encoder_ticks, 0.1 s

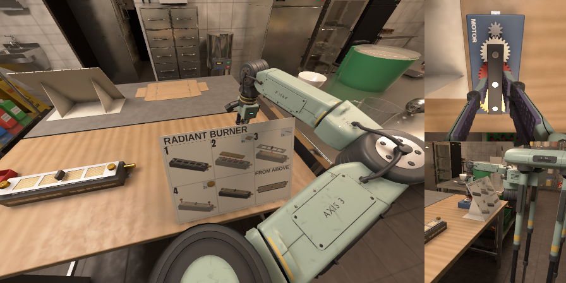R joints 69 106 -82 99 -73 95 -69, 704 -151 118, 0 1 -100, 98 18 0, 25. Torso joints 619. Base. Camera 237 -3 530, 70 -3 -71, -4 -100 0
2836,3250,1117,3172,1218,3131,1263,25,619,0,0,2048

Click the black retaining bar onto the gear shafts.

2835,3250,1117,3171,1218,3131,1263,50,619,0,0,2048
